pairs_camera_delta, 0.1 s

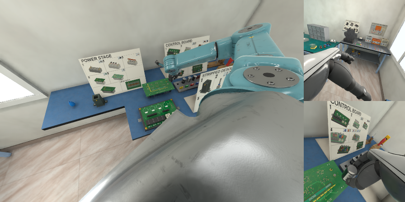R 142 -159 708, -9 45 89, 75 -56 36, 21, tips 15 27 124, 21 66 126, 4 62 124. L -478 146 218, -60 -3 80, 62 -65 44, 96, tips 15 12 123, 21 -106 124, 4 -106 125. Base. Head -44 56. Camera 1447, 0 -56 -83

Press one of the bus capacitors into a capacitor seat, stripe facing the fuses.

R: position x=+36 y=-23 z=+28 rotation rx=+1.5 ry=+4.7 rz=+8.9 grip=-16 thumb thumb_x=+2 thumb_y=+13 thumb_z=-3 index index_x=+0 index_y=-11 index_z=-3 middle middle_x=+0 middle_y=-1 middle_z=+0 | L: position x=+0 y=+0 z=+0 | base forward=+0 left=+0 turn_left=+0.0
